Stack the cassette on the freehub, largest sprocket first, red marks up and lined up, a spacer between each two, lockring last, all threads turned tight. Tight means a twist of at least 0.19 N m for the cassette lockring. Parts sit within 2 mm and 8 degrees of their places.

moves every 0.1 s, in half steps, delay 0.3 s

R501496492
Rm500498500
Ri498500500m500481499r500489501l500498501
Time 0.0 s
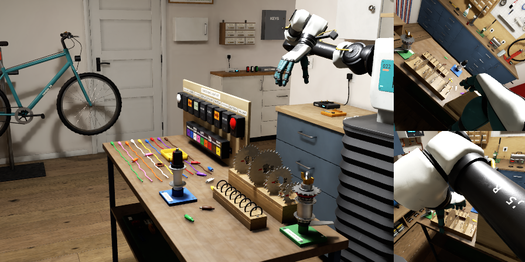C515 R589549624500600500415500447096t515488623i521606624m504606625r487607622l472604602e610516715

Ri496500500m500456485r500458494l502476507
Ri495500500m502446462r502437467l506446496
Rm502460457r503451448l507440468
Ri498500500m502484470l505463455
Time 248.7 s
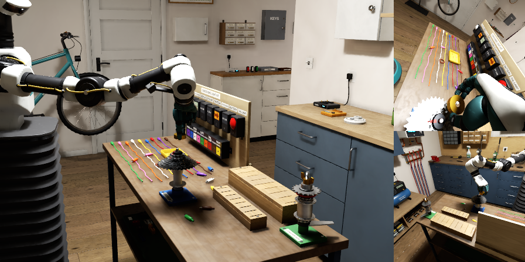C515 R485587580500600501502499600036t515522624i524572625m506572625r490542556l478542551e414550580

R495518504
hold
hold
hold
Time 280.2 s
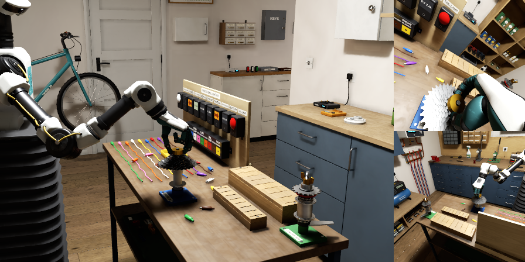C515 R483599574501600500598499518033t514524624i524573625m506572625r490540562l479539556e391593570

R497496500500570500500t510531489m499483494l500501498
R497496500500566500500
R496496498498560501500t513532489i497485496r499501498l500501499
R496496498498556501500
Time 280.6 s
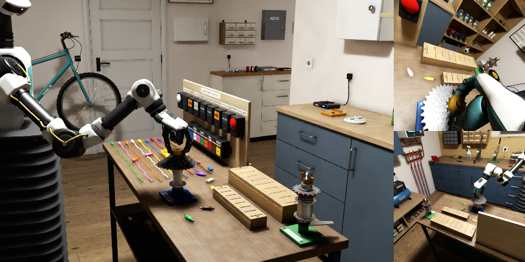C515 R483599575501600501596499474032t508524623i525570625m507572625r490541558l479540553e392596579

R496496498498554501500t515532489r499501499l500501499
R497494503500550500500t516532488m499485494r500502499
R498494504500536500500t517532488i496484495
R501494507500518500500i496483495m500490496
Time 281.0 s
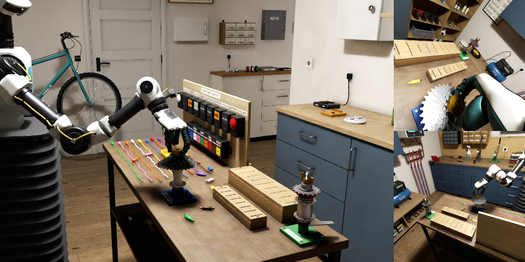C515 R483599574501600500579499438030t507525623i526570625m506569625r490542556l478541551e395595590

Rt518530489m500491497
hold
hold
Rt512519495i497489497m500495498
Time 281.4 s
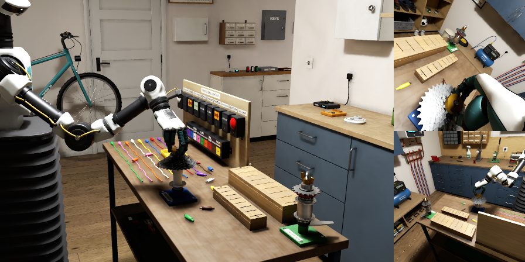C515 R482599573501600500564499423027t508526623i525571625m506566624r490543556l478542551e397593595

Rt502503500i500498500m500499500
Rt500498500i500502500m500502500
Rt501496500i501504500m500503500
Rt503491500i500508500m500508500r500499501l500499501
Rt506488500i499510500m500513500r500499502
Rt507490501i499505500m501513501r500498506l501498505
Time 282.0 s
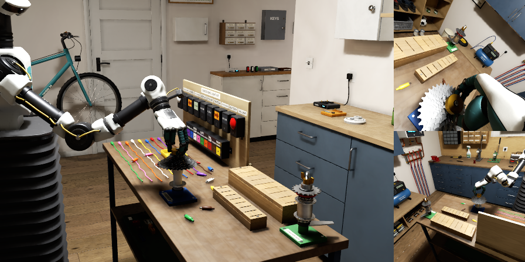C515 R482599574501600500564499423031t506524623i525572625m506568624r490543556l478542551e398593595

Rt505496501i499501500m500505501r500499504l501499504
R497490500t502496501i500503500m500503501r500499506l501498504
R497474503t501498500r500499505l501499503
R493454508
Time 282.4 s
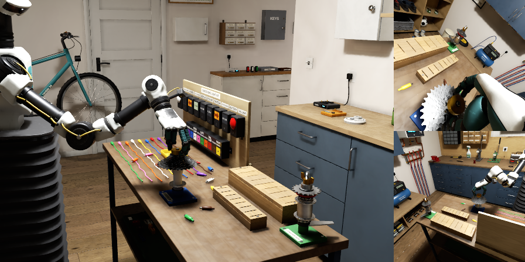C515 R483599575501600500564499423054t512513623i524582625m506581625r490542558l478540553e398593595

R482434519l500500502
R471424531r500500501
R466420540l500500501
R466428540
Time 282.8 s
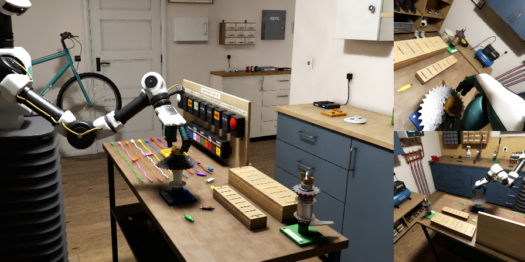C515 R483595575501600500564499423059t514509624i524584625m506584626r490540565l479539558e399591596

R471444534
R479464522
R489482509
hold
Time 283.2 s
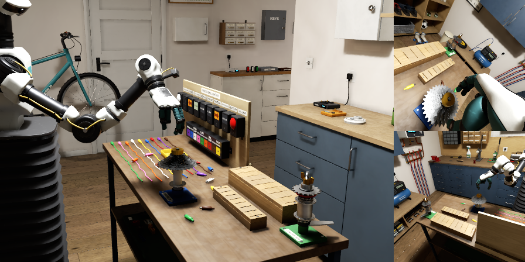C515 R477581581501600500564499423060t515510624i524584625m506584626r490540566l479539559e402587602

hold
hold
hold
hold
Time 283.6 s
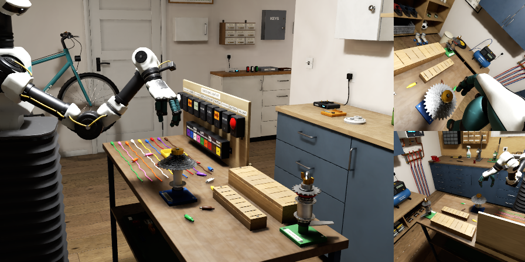C515 R475576584501600500564499423060t515510624i524584625m506584626r490540566l479539559e403585604

hold
hold
hold
hold
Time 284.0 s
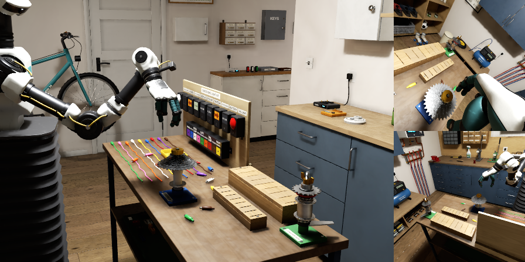C515 R475576584501600500564499423060t515510624i524584625m506584626r490540566l479539559e403585604

R497496503
hold
hold
hold
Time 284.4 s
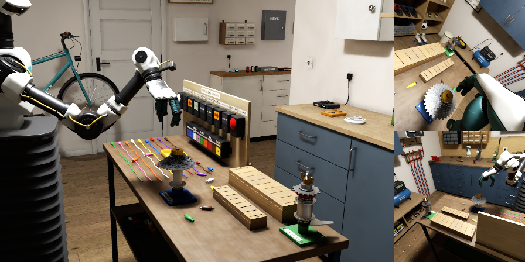C515 R475576584501600500564499423060t515510624i524584625m506584626r490540566l479539559e403585604

done
